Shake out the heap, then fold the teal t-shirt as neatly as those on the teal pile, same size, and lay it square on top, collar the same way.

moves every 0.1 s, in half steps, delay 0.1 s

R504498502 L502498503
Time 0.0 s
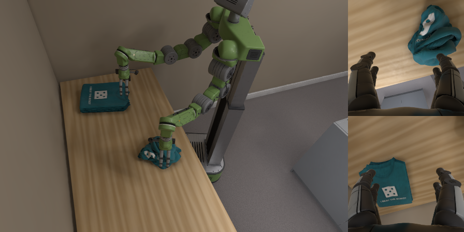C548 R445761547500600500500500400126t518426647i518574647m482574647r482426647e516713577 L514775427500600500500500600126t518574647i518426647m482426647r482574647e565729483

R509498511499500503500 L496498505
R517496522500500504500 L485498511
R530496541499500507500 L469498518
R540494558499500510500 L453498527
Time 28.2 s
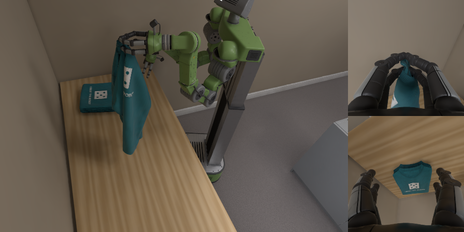C548 R476757592469595500500500400126t518426647i518574647m482574647r482426647e559741602 L466622452400509500500500600000t518503646i518494648m482493647r482510647e545690467

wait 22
L503498505
L501498506 B500501501
L499498510 B499502501
L498496513 B499503502
L499496514 B499503503
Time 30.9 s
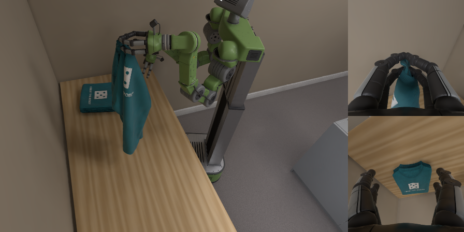C548 R476757592469595500500500400126t518426647i518574647m482574647r482426647e559741602 L466622452400509500500500600000t518503646i518494648m482493647r482510647e544690467

L498496517500502500500 B499504504
L494498522 B498505504
L491498526498502501500 B498506504
L492498527 B498507505
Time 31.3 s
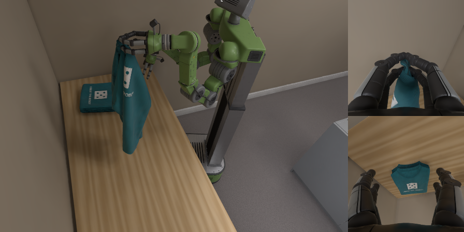C548 R477757589469595500501500400126t518426647i518574647m482574647r482426647e559741599 L466622452400509500500500600000t518503646i518494648m482493647r482510647e545690466

L491498528500502500500 B498508506
L488498532500504500500 B497509507
L486498533500504500500 B497509507
L487496537500504500500 B497510508
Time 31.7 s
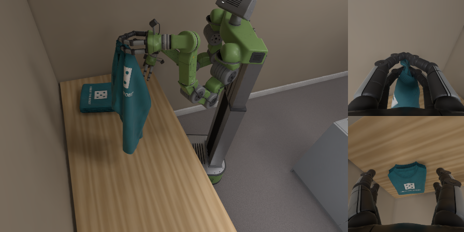C548 R477757583469595499502500400126t518426647i518574647m482574647r482426647e559741595 L466622452400509500500500600000t518503646i518494648m482493647r482510647e545690465

L486496540 B497511508
L483498544500504500500 B496512509
L482500545e476506523 B496512509
Re501496502 L483498547500504500500 B496513510
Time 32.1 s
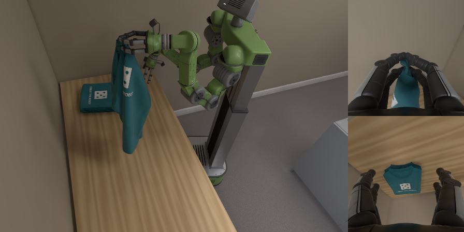C548 R478757576469595498505500400126t518426647i518574647m482574647r482426647e559741590 L465622452400509500500500600000t518503646i518494648m482493647r482510647e545690464

L482496549500504500500 B496513510
L480496550500506500500 B495514511
L478500551 B495514512
L479498556501504502500 B495515512
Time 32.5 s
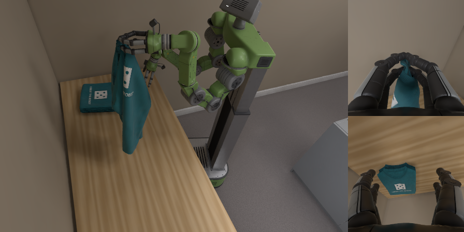C548 R479757567469595498508500400126t518426647i518574647m482574647r482426647e561741583 L466622452400509500500500600000t518503646i518494648m482493647r482510647e545691462

L477496557501506502500 B495516512
L475498558500506500500 B495516512
L474498556500506500500 B495516512
L475498558498506501500 B495516513
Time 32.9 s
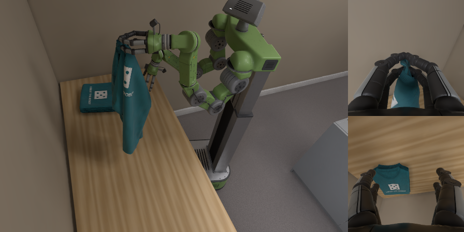C548 R481757556469595497511500401126t518426647i518574647m482574647r482426647e562741575 L466622452400509500500500600000t518503646i518494648m482493647r482510647e547691460

L475496562498506501500 B495517513
L475496562500504500500 B495517513
L474498560500504500500e474500535 B494517513
L474500560500506500500 B494517514
